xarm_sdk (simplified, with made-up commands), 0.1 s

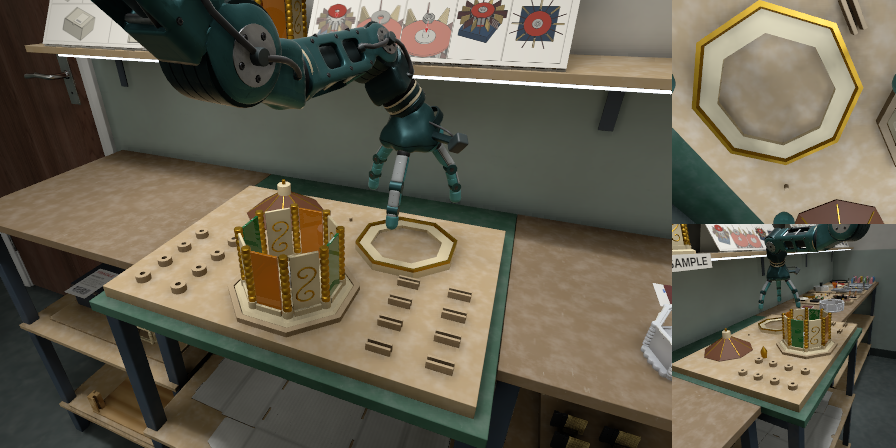R 488 -356 929, 0 0 -100, -11 99 0, 148, tips 0 -85 152, 73 42 152, -72 42 152. Base. Camera -156 -240 1242, 87 1 -49, 0 -100 -1
arm.set_servo_cartesian([488.5, -355.7, 928.8, -179.9, 0.1, -173.5])
arm.set_gripper_position(850)
arm.move_thumb(0.0, -84.5, 152.3)
arm.move_index(72.8, 42.0, 152.2)
arm.move_middle(-72.4, 41.8, 152.4)
base.move(0.0, 0.0, 0.0)

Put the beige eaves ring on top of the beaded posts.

arm.set_servo_cartesian([488.5, -355.9, 907.2, -179.9, 0.1, -173.5])
arm.move_thumb(0.0, -84.5, 152.4)
arm.move_index(73.1, 42.1, 152.7)
arm.move_middle(-72.5, 42.4, 152.3)
base.move(-0.1, 0.0, 0.0)
